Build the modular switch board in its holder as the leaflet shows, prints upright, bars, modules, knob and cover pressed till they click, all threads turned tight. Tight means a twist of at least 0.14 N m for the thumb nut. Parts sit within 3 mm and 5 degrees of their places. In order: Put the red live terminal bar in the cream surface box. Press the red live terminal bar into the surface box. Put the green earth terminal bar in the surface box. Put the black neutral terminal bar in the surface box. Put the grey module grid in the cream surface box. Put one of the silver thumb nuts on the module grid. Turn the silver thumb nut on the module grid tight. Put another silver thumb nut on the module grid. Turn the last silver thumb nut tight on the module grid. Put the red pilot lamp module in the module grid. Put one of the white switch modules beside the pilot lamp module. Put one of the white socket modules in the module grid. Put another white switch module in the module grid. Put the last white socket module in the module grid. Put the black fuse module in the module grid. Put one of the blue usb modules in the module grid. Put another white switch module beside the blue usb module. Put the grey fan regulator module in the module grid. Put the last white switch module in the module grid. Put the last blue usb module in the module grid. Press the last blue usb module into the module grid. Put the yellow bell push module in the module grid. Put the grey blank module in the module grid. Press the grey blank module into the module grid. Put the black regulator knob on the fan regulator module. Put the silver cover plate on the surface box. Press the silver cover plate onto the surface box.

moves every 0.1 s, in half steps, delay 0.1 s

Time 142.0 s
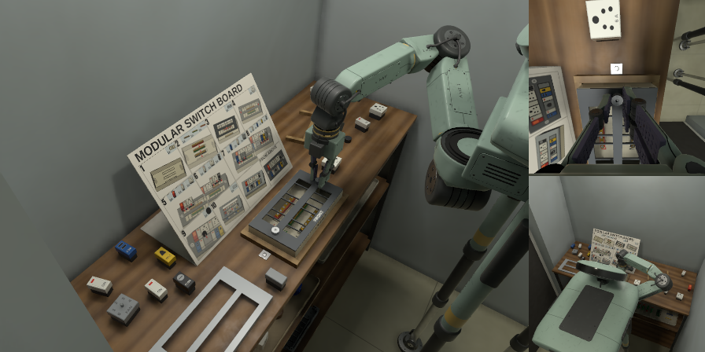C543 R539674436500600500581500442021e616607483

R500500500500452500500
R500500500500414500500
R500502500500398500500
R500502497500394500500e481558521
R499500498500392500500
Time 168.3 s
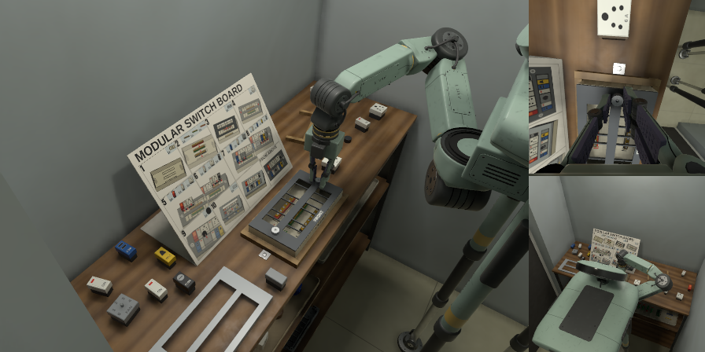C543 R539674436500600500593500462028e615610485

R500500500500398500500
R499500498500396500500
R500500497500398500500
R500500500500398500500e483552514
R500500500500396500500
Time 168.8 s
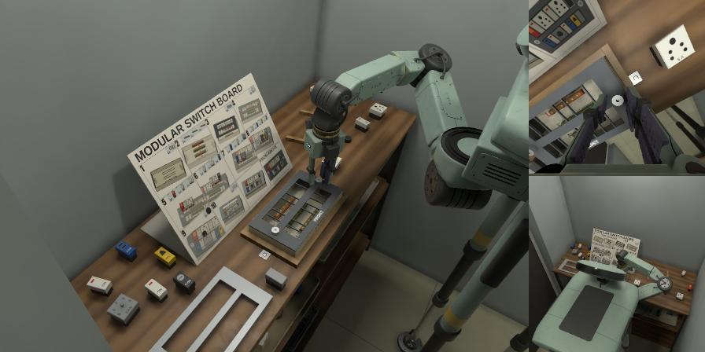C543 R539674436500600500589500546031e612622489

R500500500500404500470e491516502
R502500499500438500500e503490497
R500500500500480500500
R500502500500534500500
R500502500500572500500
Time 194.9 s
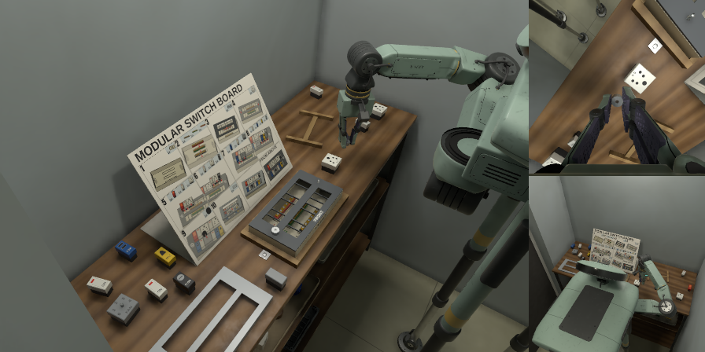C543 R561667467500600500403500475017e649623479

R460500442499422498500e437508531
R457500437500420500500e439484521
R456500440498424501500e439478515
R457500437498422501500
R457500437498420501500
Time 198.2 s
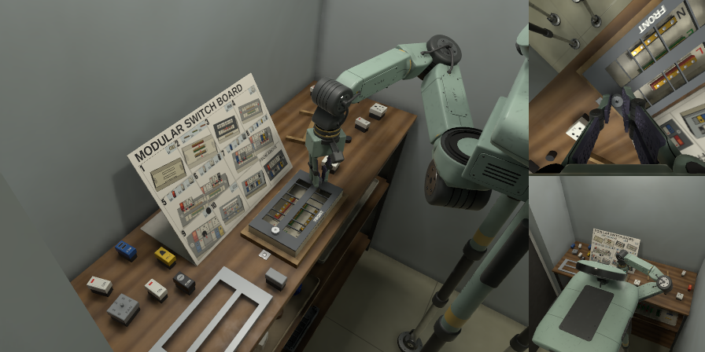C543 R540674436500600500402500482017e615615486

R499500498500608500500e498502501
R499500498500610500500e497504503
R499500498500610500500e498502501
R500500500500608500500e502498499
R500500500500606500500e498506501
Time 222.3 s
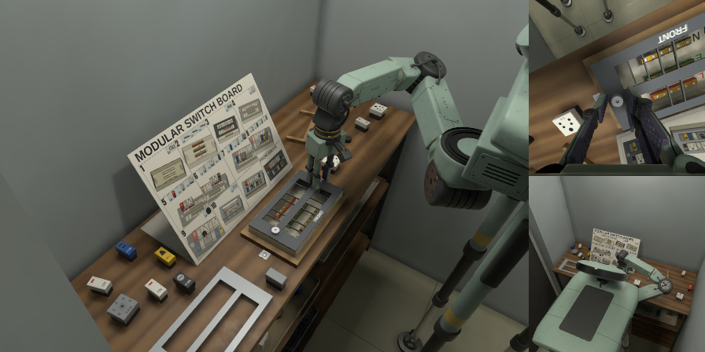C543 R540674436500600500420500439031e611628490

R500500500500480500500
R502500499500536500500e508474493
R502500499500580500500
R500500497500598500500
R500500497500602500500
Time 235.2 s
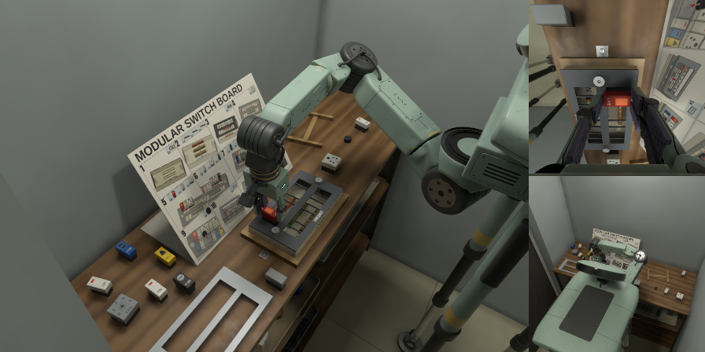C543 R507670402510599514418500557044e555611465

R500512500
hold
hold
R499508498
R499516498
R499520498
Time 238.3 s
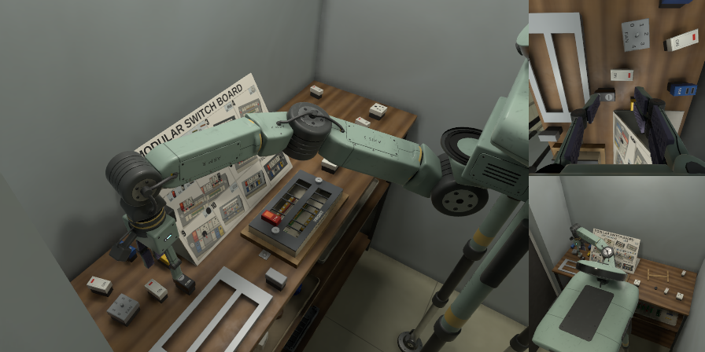C543 R450667361502600501418501557055e523620413

R475528490
R490520498
hold
R498500501
hold
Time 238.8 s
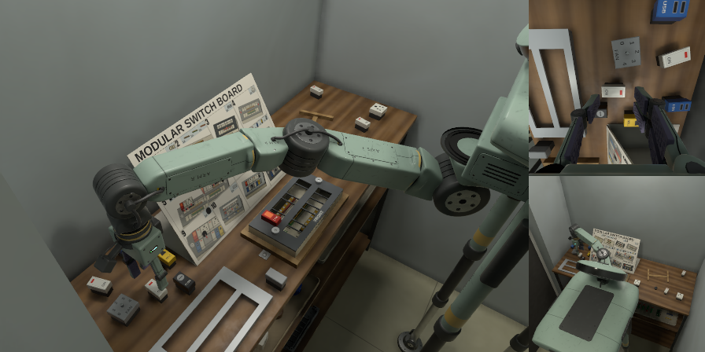C543 R445671359500600500418500557055e521624404

R500502500
R503514495
R506526489
R505534493
R502534499
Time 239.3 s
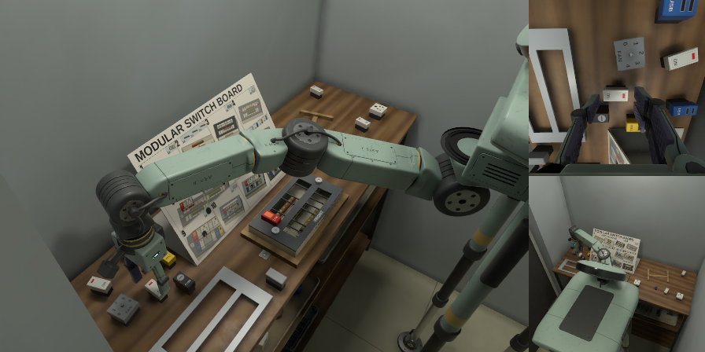C543 R446676357500600501418500557055e521626406

R500522500
hold
hold
R500498500499500498478
hold
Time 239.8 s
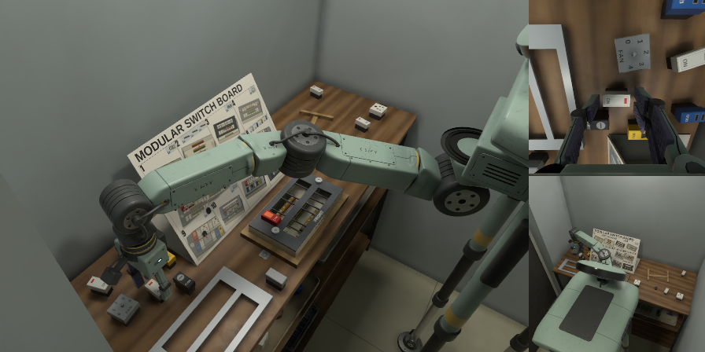C543 R446679357500600500418500557055e521627406

R500500500500500500500
hold
hold
hold
hold
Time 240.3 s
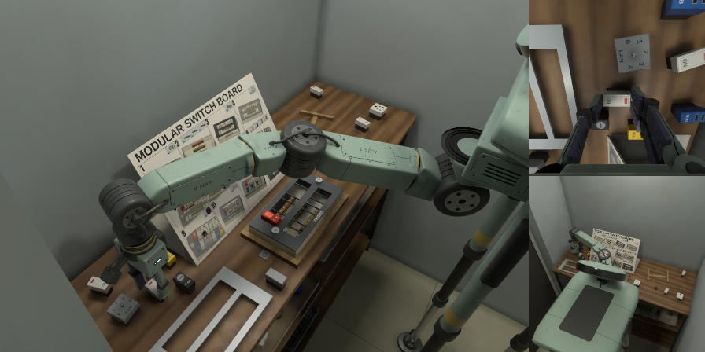C543 R446679357500600500418500557044e521627406

hold
R500484500
R500464500
R504436502
R511418506
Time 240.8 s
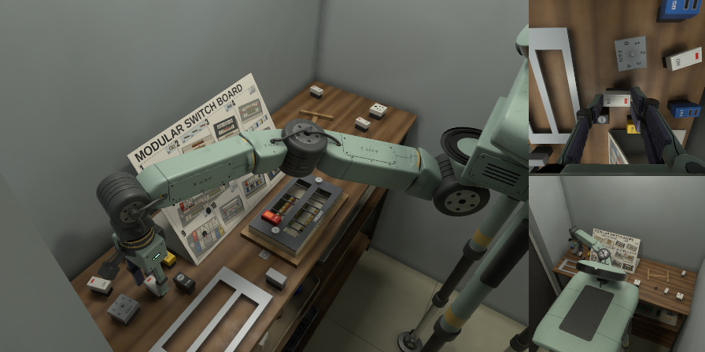C543 R446673357500600500418500557044e521625406

R535424525
R559444547
R576470561
R584490565
R587502568
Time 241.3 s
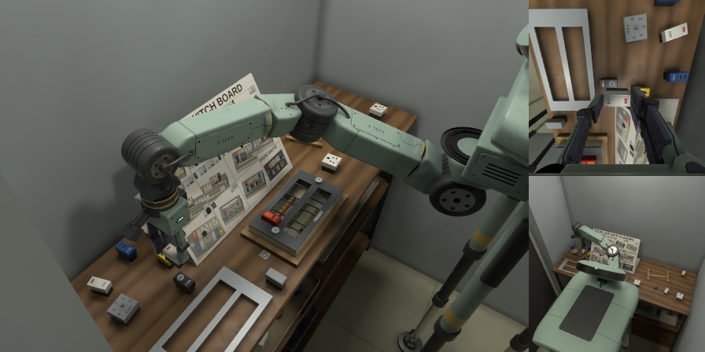C543 R459659368499600500418499557044e527615421

R586502566
R587502568
R587500568
R586500566
R586502566
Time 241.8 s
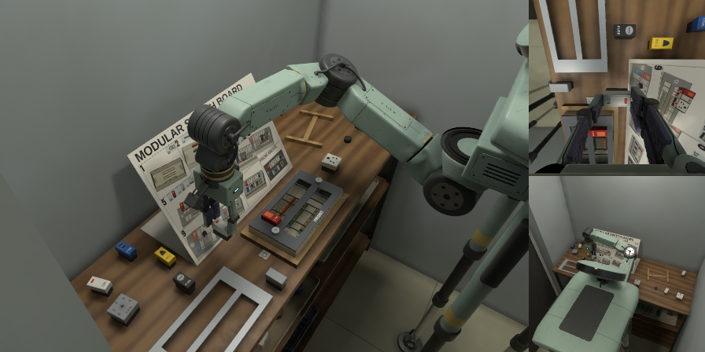C543 R485659387499600500418499557044e545610454

R584502565
R587500568
R582500564
R574504555
R552516539
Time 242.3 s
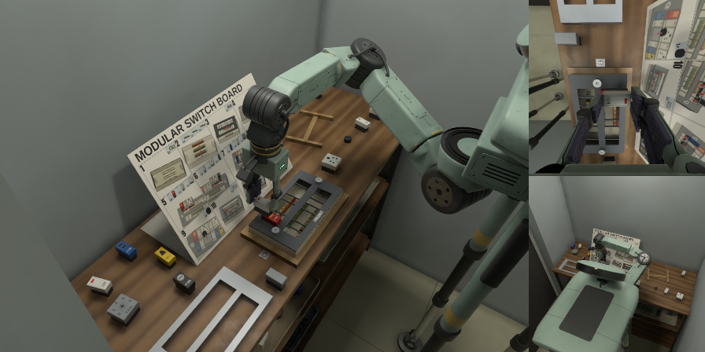C543 R505659403499600500418499557044e561610470

R525524520
R509520508
hold
hold
hold
hold
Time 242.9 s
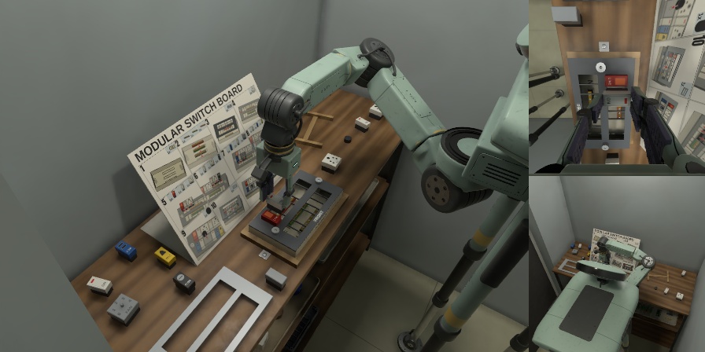C543 R510662407500600500418500557044e568612475

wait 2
R503510500
R503520500
R500524500
R500524500
R500522500
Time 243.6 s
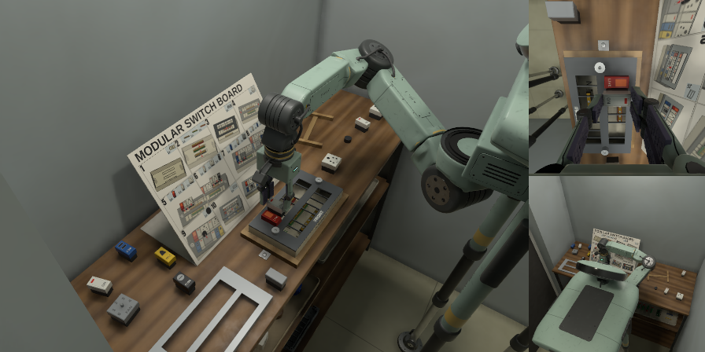C543 R510667407500600500418500557044e568614476

R500518500
R500518500
R500516500
hold
hold
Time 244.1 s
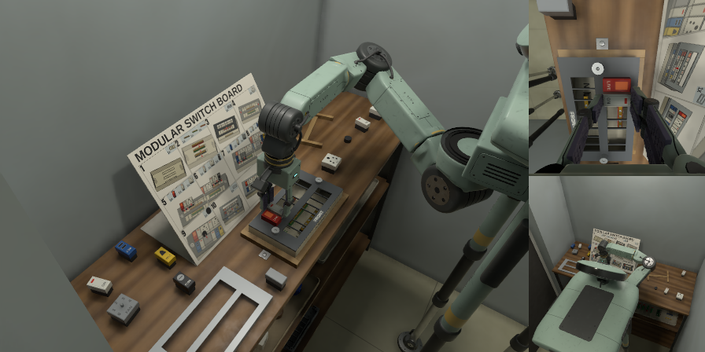C543 R511671407500600500418500557044e568616476

R497502500
hold
hold
R498508501
R500516500
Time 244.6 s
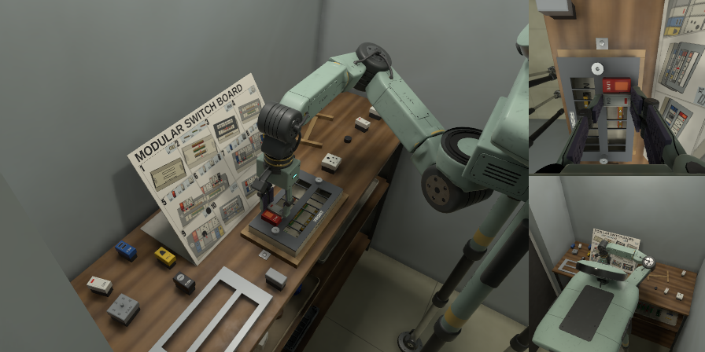C543 R510671407500600500418500557044e568616476

R500522500
R500524500
R500518500
hold
hold
R500510500500500500510
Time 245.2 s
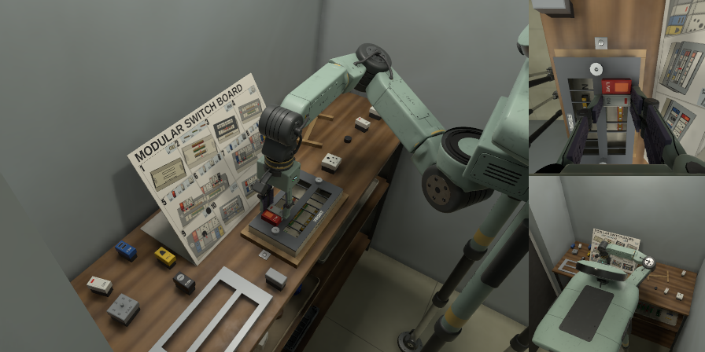C543 R510673407500600500418500557044e568616477

R500502500500500500507
R500496500
R502490499
R501480502
R506470510
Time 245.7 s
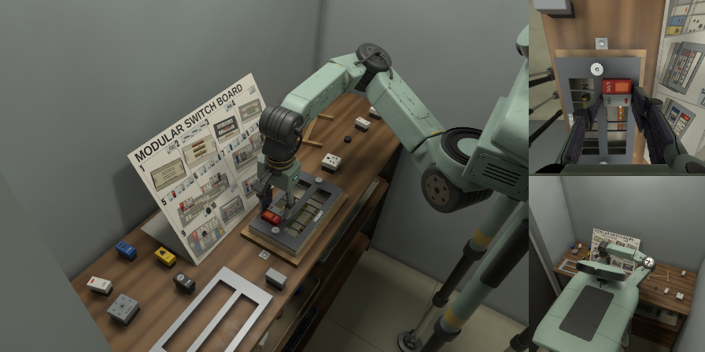C543 R511672407500600500418500557051e568616477

R526472536
R547482560500498500504
R559492578
R562498584499498498500
R564500587
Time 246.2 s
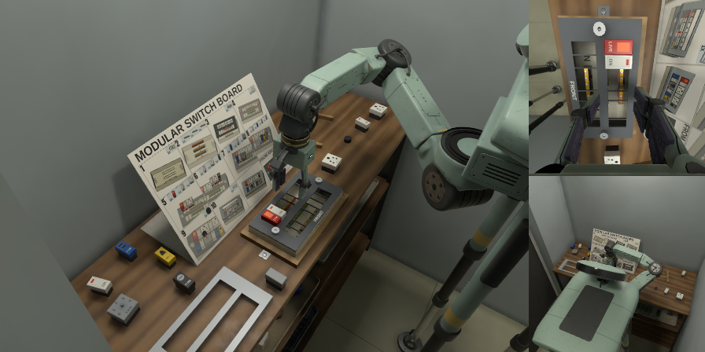C543 R523667423499600500417500556055e588618485

R563500586502498499500
R564502587502496499500e611514515
R564502587e617502505
R563500586e612504496
R563500586502498499500e613494484
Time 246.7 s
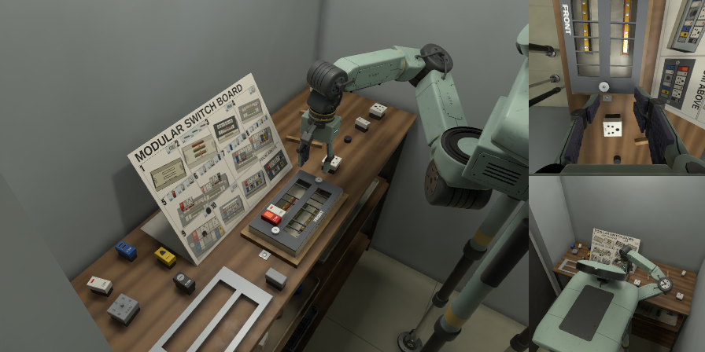C543 R540667447499600500416500554055e619622489

R561502580e602498481
R554506572502498499500e583514484
R535520547
R515528524
R505520509
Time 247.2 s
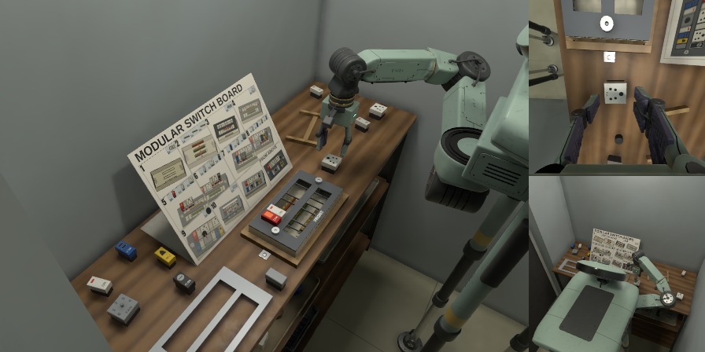C543 R552670462500600500415500553055e638626485

hold
R500502500500500500500
R499500498
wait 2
R502514499
R502530496
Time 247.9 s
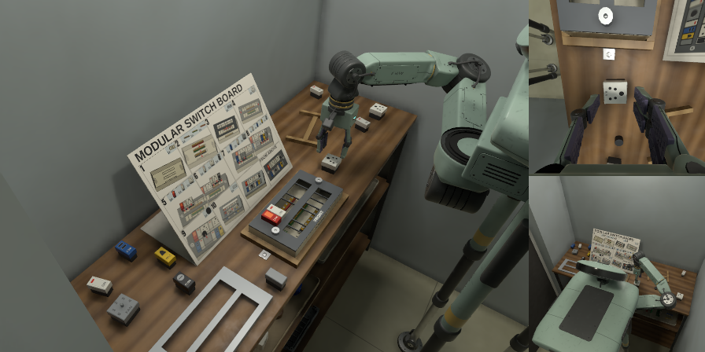C543 R552672462500600500415500553055e638627485

R502536496500498500500
R502532499
R500518500
R500506500
hold
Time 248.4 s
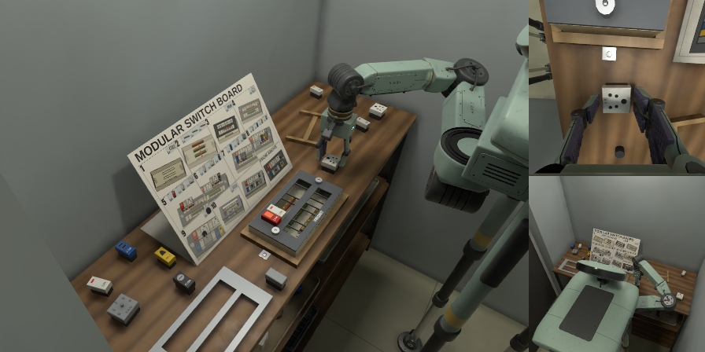C543 R552679462500600500415500552055e638630486

R500500500500500500478
hold
hold
hold
hold
hold
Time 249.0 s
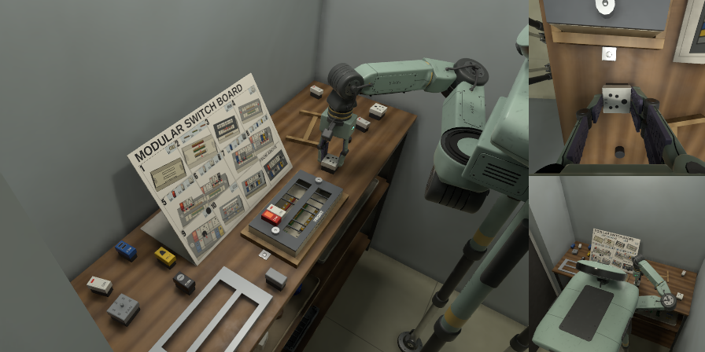C543 R552679462500600500415500552044e638630486

hold
hold
R500482500
R500460500
R496434495
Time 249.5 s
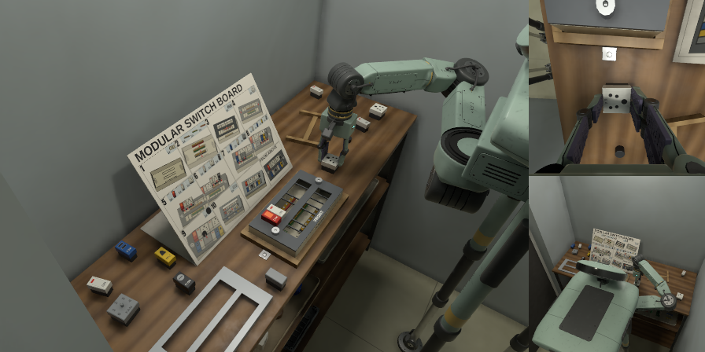C543 R552677462500600500415500552044e638629486

R491418487
R472428461500502500500
R451452437
R437476420499502498500
R433492413499504498500
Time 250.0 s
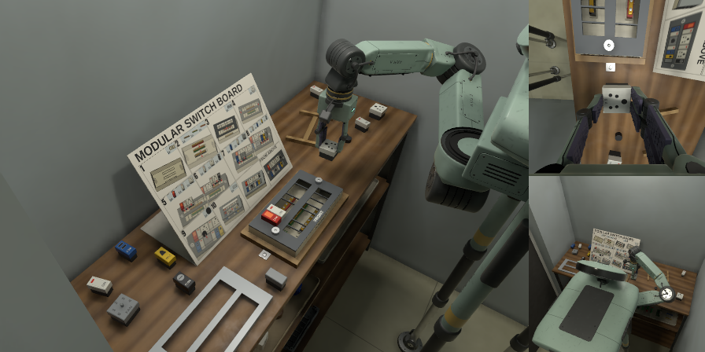C543 R544659452500600501415500553044e623615486

R433500413
R432500411500502503500e393478495
R432500411500504503500e386496493
R433502413e383498484
R435502416498502501500e384512481
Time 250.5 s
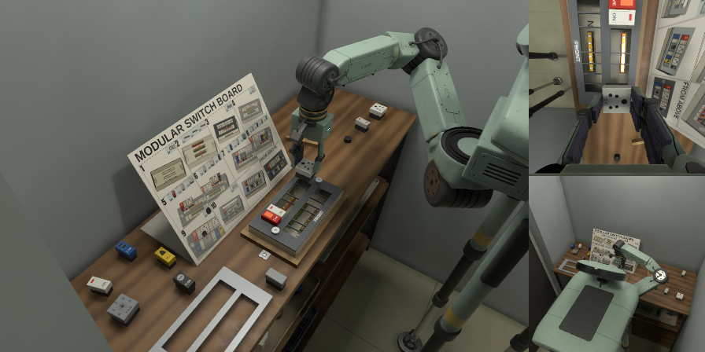C543 R526659428501600501417500556044e593609483

R442502423498502501500e398510477
R458514449e433506481
R478524471
R492518491
hold
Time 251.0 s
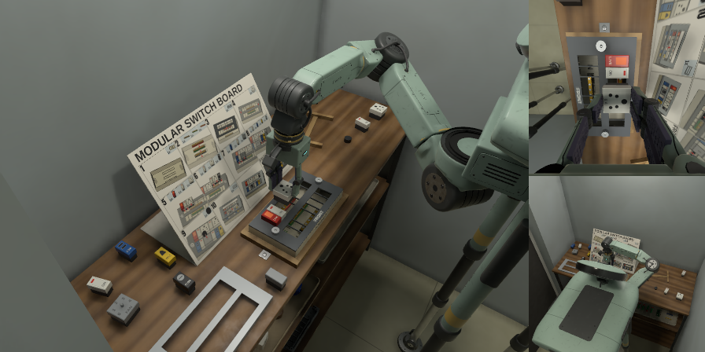C543 R515662414501600500418500557044e577611479

R500500500
hold
hold
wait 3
R500510500
R500522500
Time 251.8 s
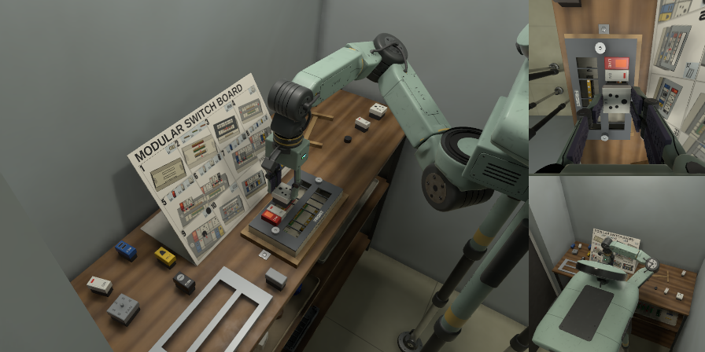C543 R515663414500600500418500557044e577611479

R502526499
R500522500
R500518500
R500518500
R500516500
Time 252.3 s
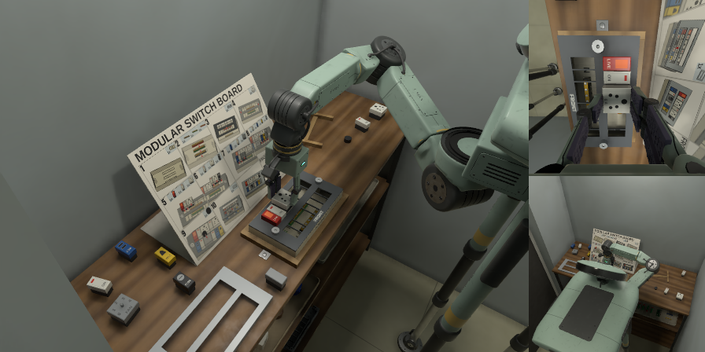C543 R515669414500600500418500557044e577613480

R500514500
hold
hold
R500500500
hold
R500502500
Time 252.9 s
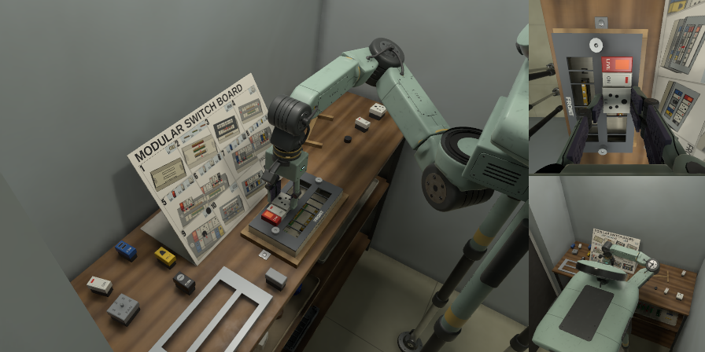C543 R515671414500600500418500557044e576614480

R500506500
R502512499
R502518499
R502522499
R502522499
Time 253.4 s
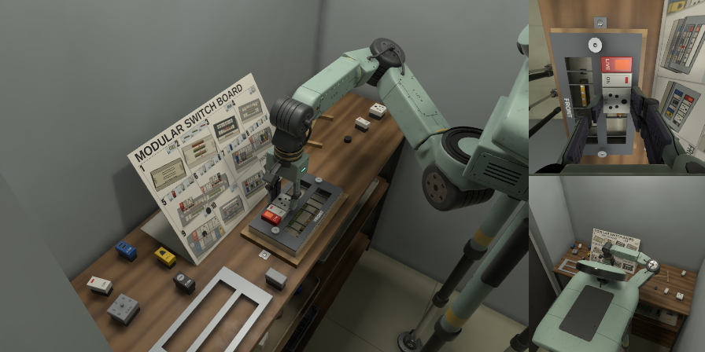C543 R515672414498600500418498557044e577615481

R500522500
R500522500500500494500
hold
R502516499500500497510
R500508500500500500507
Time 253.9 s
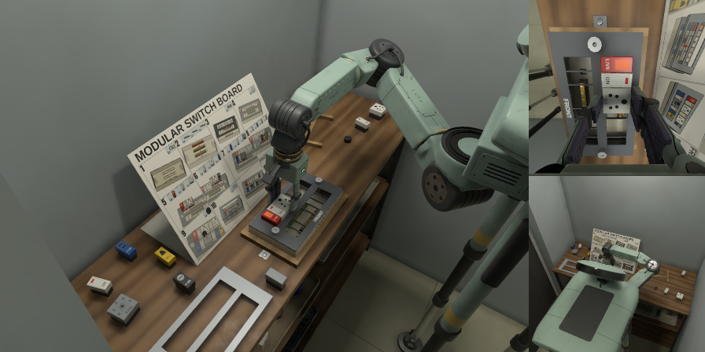C543 R515673414499600500418499557044e576615480

R500500500
R500488500
R500486500
R500480503
R505470512
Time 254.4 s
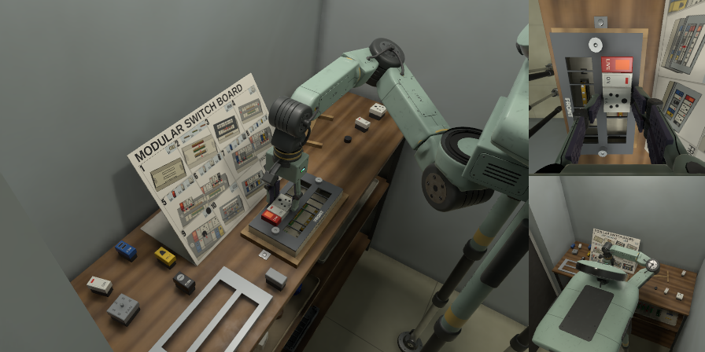C543 R515671414499600500418499557051e577614480

R518474542499502498500
R530484575499504498504
R537494592500504500500
R541498597500504500500
R542500601502504499500
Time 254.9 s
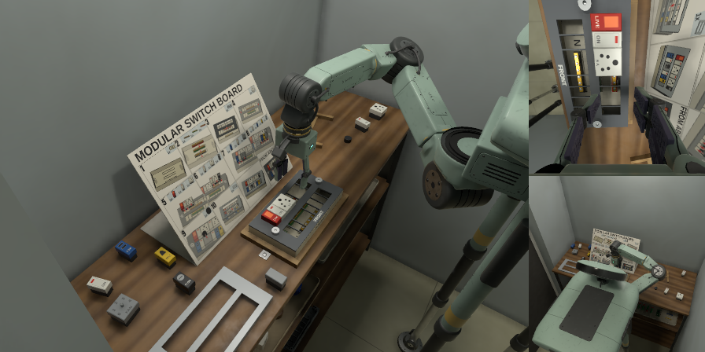C543 R522667430499600500419500559055e590616485

R541500600502504499500
R541500600502504499500
R542502601502504499500
R540502602500504500500e581506496
R539500604502504499500e577488489
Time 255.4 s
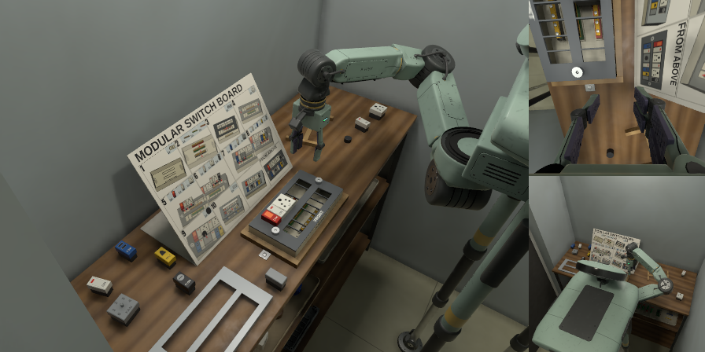C543 R533667458500600500421500562055e614623489

R535500602502504499500e562494489
R532500605502504499500
R527500606502504499500
R523500607502504499500
R516500605501504502500e518482490
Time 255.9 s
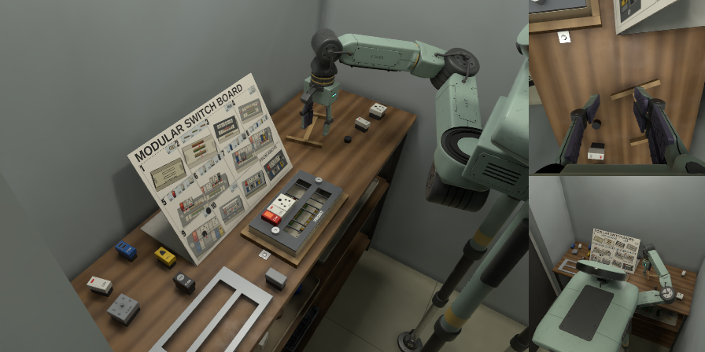C543 R543667489500600499424501565055e631624487

R515502606501504502500e508476491
R513498607503504500500
R512500609503504500500
R510500610502506499500
R510500607
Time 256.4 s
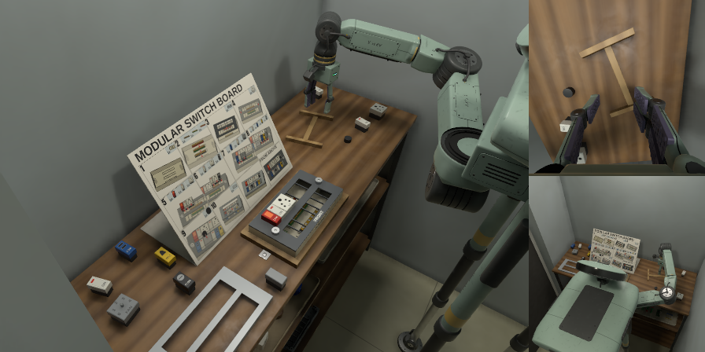C543 R547667515500600499426500568055e631622486

R510502610503504500500
R510502607503504500500
R509500608503504500500
R509500608503504500500
R509502603503504500500
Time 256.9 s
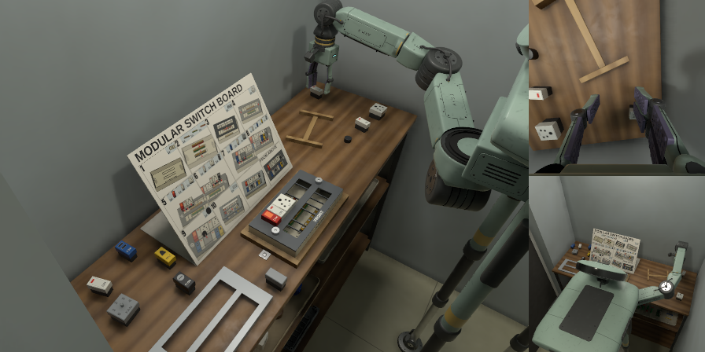C543 R551667548500600499429501571055e616624489

R506506590503504500500
R501518560
R499528530
R499520511
R497506503
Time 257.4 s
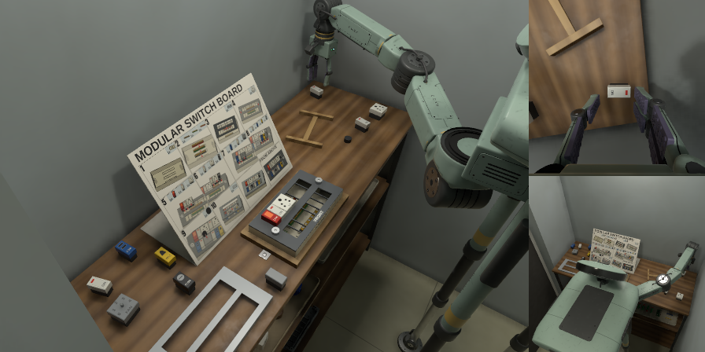C543 R552671562500600499431501572055e604627490

hold
R497500500
hold
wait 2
R499500498
hold
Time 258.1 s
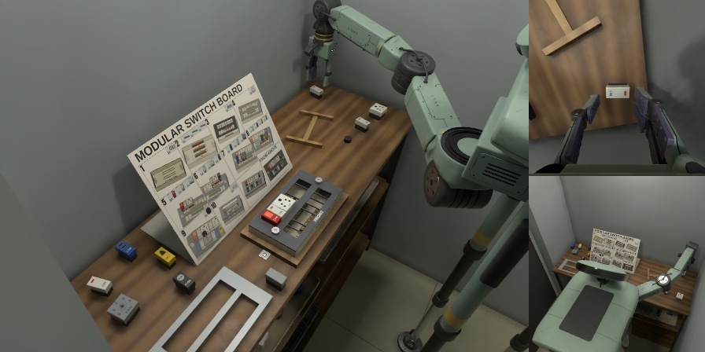C543 R552671562500600500431500572055e604627490

hold
hold
R497514500
R496530501500498500500
R497536500
R500532500
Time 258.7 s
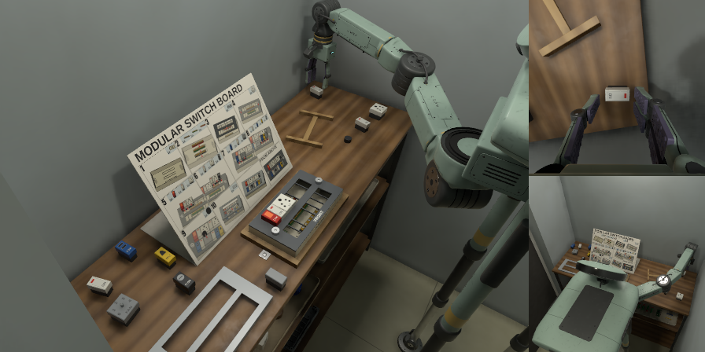C543 R551675562500600500430500572055e605629491

R500520500
hold
hold
R500500500500500500478
hold
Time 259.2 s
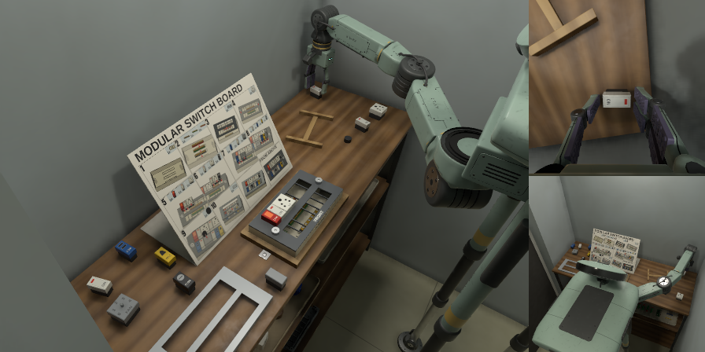C543 R551679562500600500430500572055e606631491

hold
hold
hold
hold
hold
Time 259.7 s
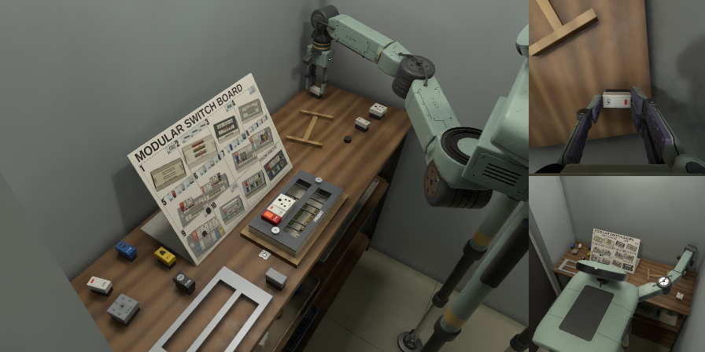C543 R551679562500600500430500571044e606631491

hold
hold
hold
R503500500
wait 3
R500482500
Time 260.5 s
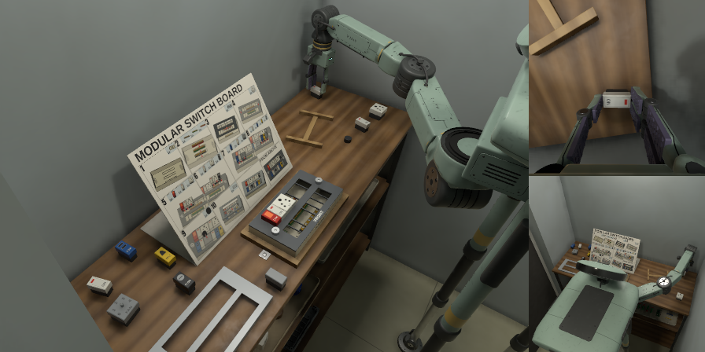C543 R551679562500600500430500571044e606631491

R500460500
R498432494
R496418483
R489426454500498500500
R483450422
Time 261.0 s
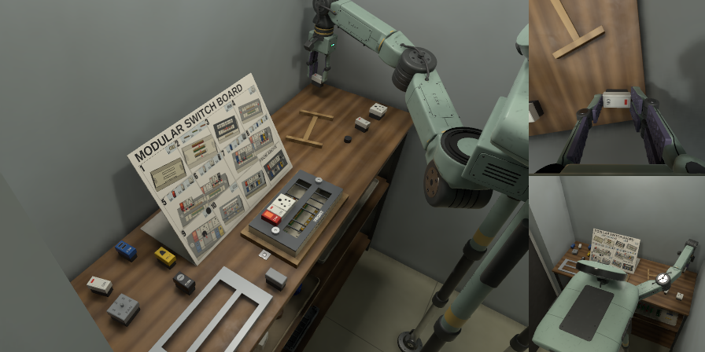C543 R550662557500600500430500571044e606622489

R479476402500496500500
R478492395
R477502393497496500500
R477502393497496500500
R476502389496496501500
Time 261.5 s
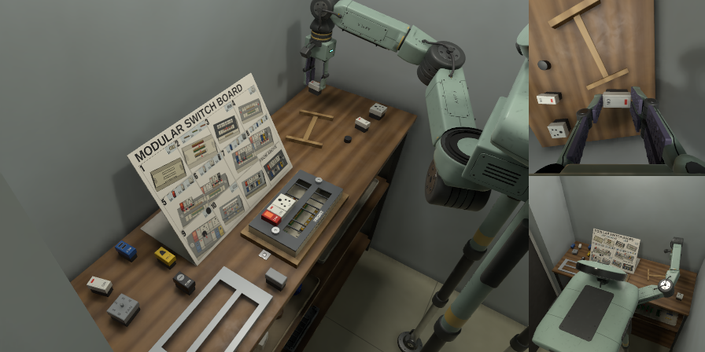C543 R544659529500600502427499569044e622619487

R477500390496496501500
R476500392497494500500
R474500393
R476502392497496500500
R476502392497496500500
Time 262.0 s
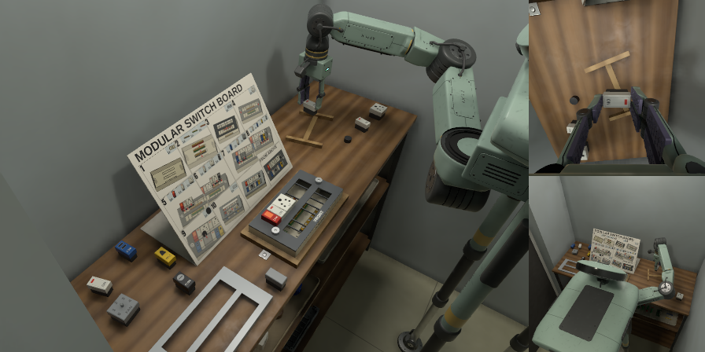C543 R538659503500600501425499566044e625617486

R476500392497496500500
R477500393497496500500
R476500389498496501500
R476500392498496501500
R474500390497496500500
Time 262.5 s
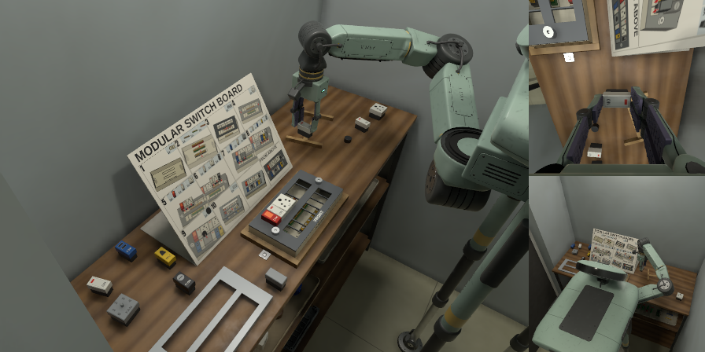C543 R531659471500600501422499563044e619612485

R474500390497496500500
R476502392498496501500
R476502392498496501500e433508505
R476500392498494501500e422510501
R475500395e423498493
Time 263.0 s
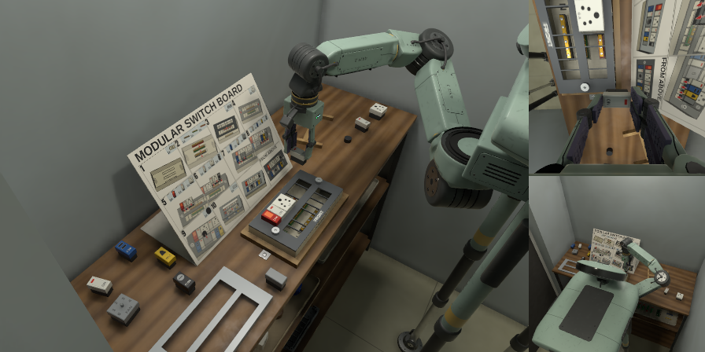C543 R525659444500600501420499560044e607610485

R478500398499496498500e414508492
R480502409499496498500e420512490
R486514438
R493522467498498501500
R497516487
